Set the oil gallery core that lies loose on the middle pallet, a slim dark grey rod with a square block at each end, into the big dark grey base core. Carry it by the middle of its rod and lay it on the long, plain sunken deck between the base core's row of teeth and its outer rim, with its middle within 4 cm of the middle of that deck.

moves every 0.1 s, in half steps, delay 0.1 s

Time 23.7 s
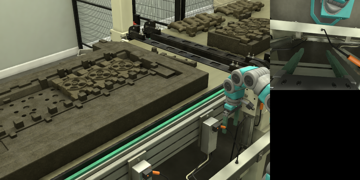C529 R601727554500600500423500436080e627658500

hold
R500496500
R500484500e500484500
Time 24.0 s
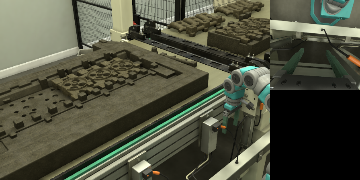C529 R601727554500600500423500436080e627658500

R500470500e500468500
R502458501e500458500
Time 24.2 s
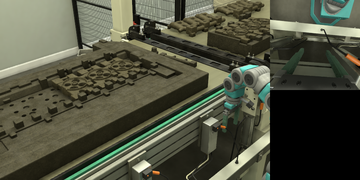C529 R601725554500600500423500436080e627657500

R502448501e498456501
R500448500e500456500
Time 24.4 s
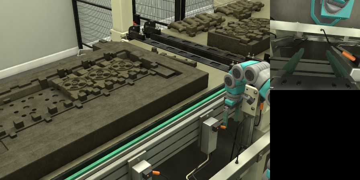C529 R601720554500600500423500436080e627652500

R500456500e500458500
R502458499e500458500
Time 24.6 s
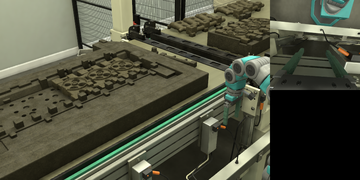C529 R601714554500600500423500436080e627647500

R502458499e500458500
R500460500e500458500
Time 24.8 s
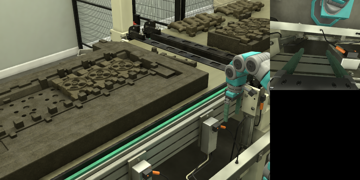C529 R601710554500600500423500436080e627643500

R500460500e500458500
R500456500e500458500
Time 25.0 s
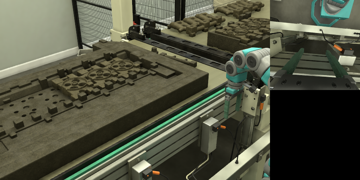C529 R601705554500600500423500436080e627638500

R500462500e502460499
R502476499e502466501
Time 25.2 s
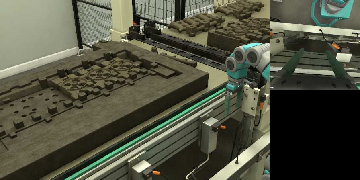C529 R601700554500600500423500436080e627634500

R502490499
hold
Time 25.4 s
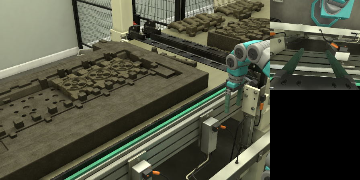C529 R601699554500600500423500436080e627629500

hold
hold
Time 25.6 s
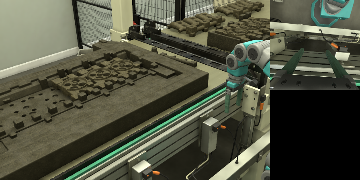C529 R601699554500600500423500436080e627629500

R501496502500502500464
R502488501503506503500
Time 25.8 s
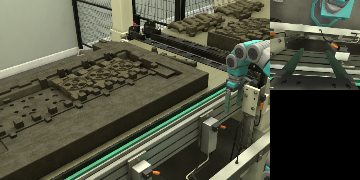C529 R601698554500600500423500436080e627629500

R505478503508514506500
R507466502511520509500
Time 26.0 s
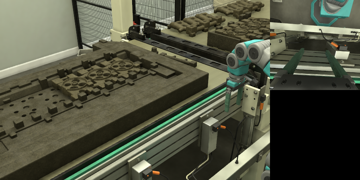C529 R601697554499600502421500439073e627629499

R506458507512524511500
R507452510514528512500
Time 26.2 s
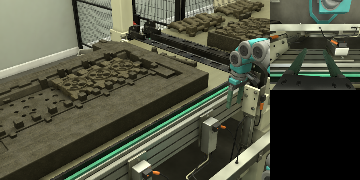C529 R602693554495600506416500445055e629628496

R507446517516530512500
R506442527516532512500
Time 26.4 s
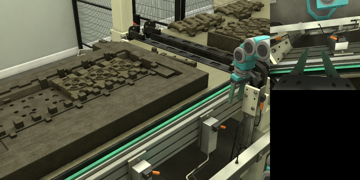C529 R603688556492599512411498455044e631627493

R504444541516532512500
R500446561516532510500
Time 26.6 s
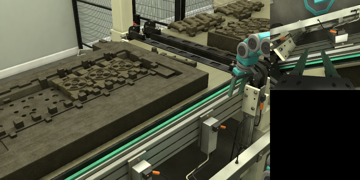C529 R603680561489597521405496469044e631625491

R496446576517530507500
R488456591516524506500
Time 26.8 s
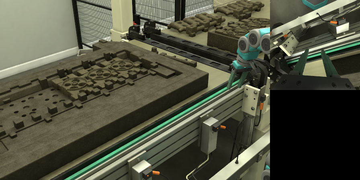C529 R603674568489595528402495480044e628624495

R483462601516518504500
R475472606515512500500
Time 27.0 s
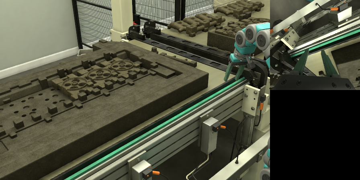C529 R602670576489594532401494485044e626624498

R469478605515506500500
R462482603516500499500
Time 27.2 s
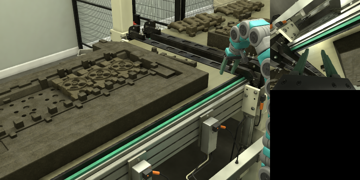C529 R599667587491593537401495489044e621625507

R460486602518494497500
R453492602518486497500
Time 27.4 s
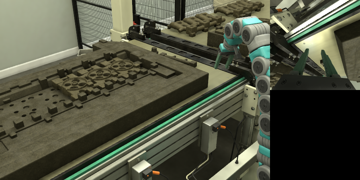C529 R594665598491591541401496488044e616627515

R451492600520478498500
R455494593520472498500
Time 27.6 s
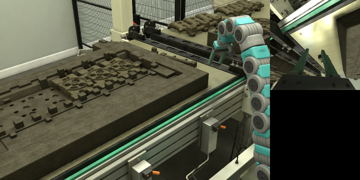C529 R589664609489588546402498481044e611631525

R458496584522470496500
R463496572522468496500
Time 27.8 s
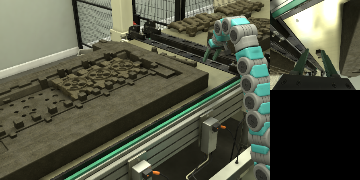C529 R584663619485585550404500471044e608634533

R468500560520466496500
R476498551520466498500
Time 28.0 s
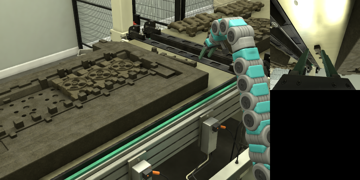C529 R580664626480582554408505460044e607638538

R478496544522468497500
R477498536520468498500
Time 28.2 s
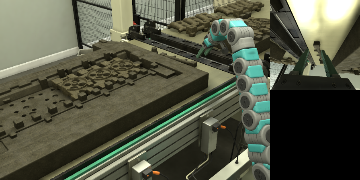C529 R578663632474578557414508450044e608640542

R476498530521468500500
R478500523520470502500
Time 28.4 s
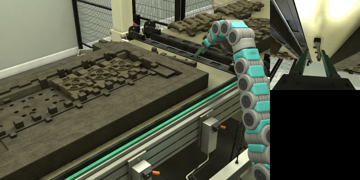C529 R574663637466573559422514438044e610641543

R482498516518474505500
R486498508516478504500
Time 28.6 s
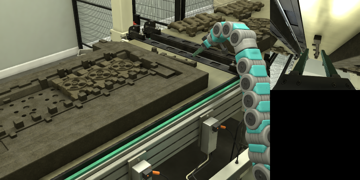C529 R573663638461570560427516433044e612641543

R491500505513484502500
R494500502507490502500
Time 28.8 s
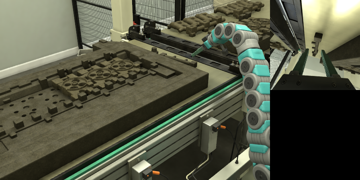C529 R572663639455565561433520429044e616641542

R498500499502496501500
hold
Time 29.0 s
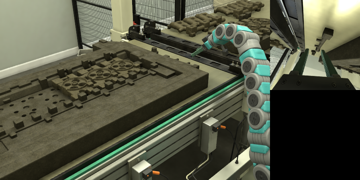C529 R571663640453565561434520428044e616641542

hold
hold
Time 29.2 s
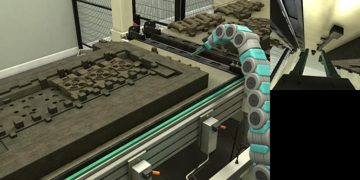C529 R571663640453564561434520428044e617641542

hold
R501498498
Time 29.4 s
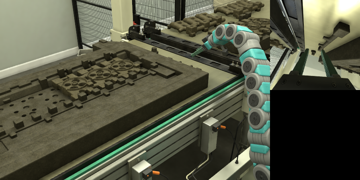C529 R571663640453564561434520428044e617641542

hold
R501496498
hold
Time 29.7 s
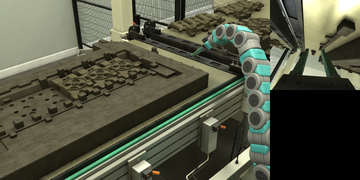C529 R571663639453564561434520428044e617641542

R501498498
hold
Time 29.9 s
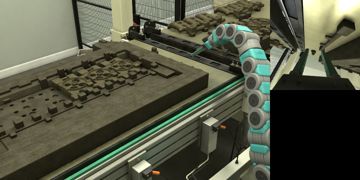C529 R571663639453564561434520428044e617641542

R497502490501502502490
R489506478501506502500
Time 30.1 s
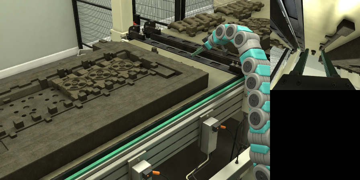C529 R571663639453564561434520428044e617641542

R479508467502508501500
R471518459503510503500
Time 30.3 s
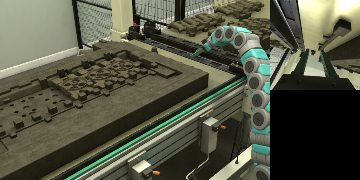C529 R570664637455564562431520430035e617640539

R464526463506510505500
R456534473506508507500
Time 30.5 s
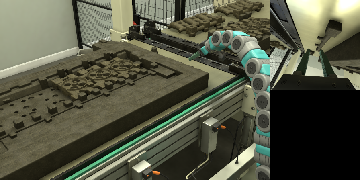C529 R566667632456562565428520433034e617637532

R455540495506506507500
R464536519506502507500
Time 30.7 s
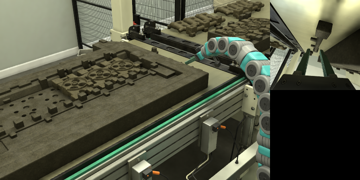C529 R560671630457559568426520436034e615637527

R474534531506500505500
R481530529505500503500
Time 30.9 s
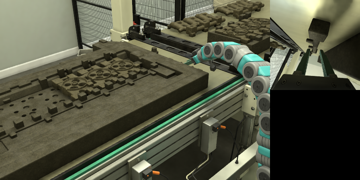C529 R557676633456557569425520436034e613639528

R487520519
R491516513
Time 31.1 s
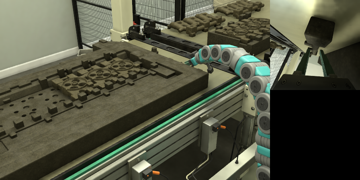C529 R555679636456555570425520437034e611641530

R496510507501498502500
R499504502
